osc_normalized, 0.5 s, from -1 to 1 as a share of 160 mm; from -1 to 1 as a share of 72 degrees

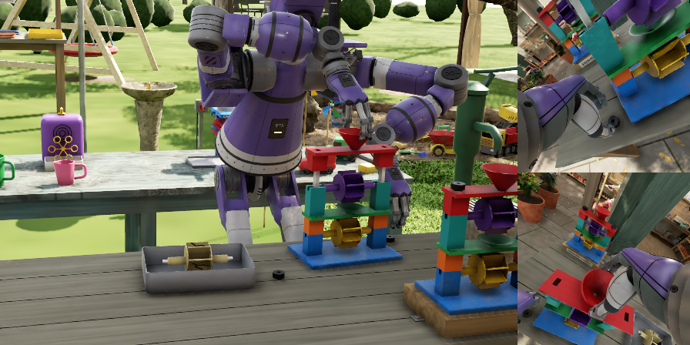R 529 15 320, -2 12 -99, 100 4 -2, 78, tips 15 1 124, 24 95 125, 6 92 125, -10 43 56. L 454 170 60, 0 -1 -100, -100 -7 0, 42, tips 15 -18 124, 24 -75 125, 6 -76 125, -10 -40 66. Base. Camera 2097 -772 665, -91 32 -25, 32 95 4

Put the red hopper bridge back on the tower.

[0.001, 0.000, -0.012, 0.000, 0.000, 0.000, -0.32, 0.000, 0.000, 0.000, 0.000, 0.000, 0.000, 0.000, 0.000, 0.000, 0.000, 0.000, 0.000, 0.000, 0.000, 0.000, 0.000, 0.000, 0.000, 0.12, 0.000, 0.000, 0.000, 0.000, 0.000, 0.000, 0.000, 0.000, 0.000, 0.000, 0.000, 0.000, 0.000, 0.000, 0.000]
